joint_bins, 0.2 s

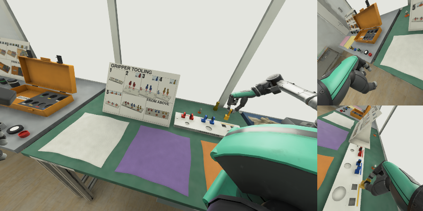R joints 84 111 -84 55 138 -86 -74, 220 -713 942, -6 18 -98, 95 31 0, 2, tips 17 33 124, 17 55 126, 6 45 63, -10 43 56, -22 42 51. L joints 66 39 -44 122 41 -107 58, 501 130 986, -1 0 -100, -100 -8 1, 22, tips 15 -21 125, 15 -72 126, 7 -43 74, -10 -40 66, -21 -39 60. Torso joints 210. Base. Head -40 29. Camera 143 -59 1274, 58 -57 -58, -64 -76 11

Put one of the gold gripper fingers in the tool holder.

134 136 114 136 133 125 106 1 128 128 128 128 128 128 128 128 128 128 128 128 128 128 128 128 128 128 127 128 128 128 57 128 128 128 128 128 128 128 128 128 128 128 128 128 128 128 128 128 128 128 128 128
